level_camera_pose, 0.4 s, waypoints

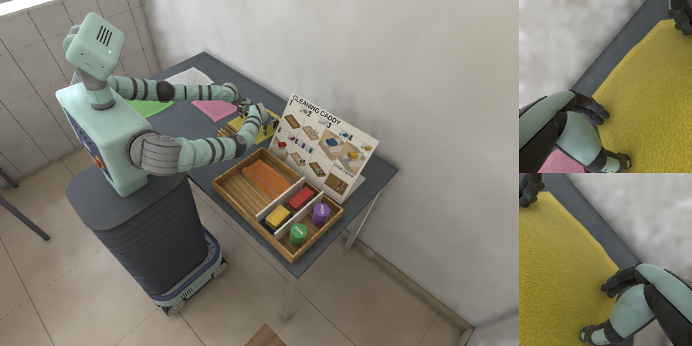R 53 1043 1103, 0 100 0, 72 0 70, 54, tips 12 7 104, 18 73 105, 3 73 105. L -68 1043 1229, 0 100 0, -72 0 -69, 54, tips 12 -6 104, 18 -73 105, 4 -72 105. Base. Camera 1858, 0 78 62, 100 0 0
R513761526500600500572500570054t500500500i500500500m500500500 L483761557500600500428500431054t500500500i500500500m500500500 B500500500

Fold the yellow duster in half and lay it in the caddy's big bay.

R513761526501600501572499570049t500504500i500497500m500496500 L483761557500600500428501431048t501497501i500505500m500504500
